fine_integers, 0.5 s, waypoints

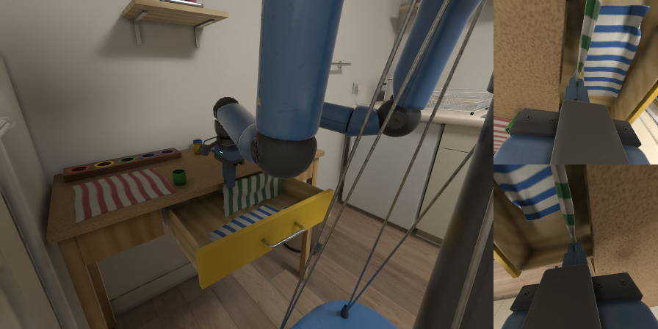R 439 -83 768, 5 0 -100, 100 0 5, 3. L 439 120 768, 5 0 -100, -100 0 -5, 3. Base. Camera -130 450 1078, 77 -54 -36, -58 -82 -2
43884,-8303,76799,21944,21976,492,310,43910,12010,76817,-21989,21967,-585,311,0,0,0

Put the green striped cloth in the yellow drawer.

36908,-8277,70239,22160,22183,153,0,36917,11994,70332,-22147,22130,-212,36,-1,11,4
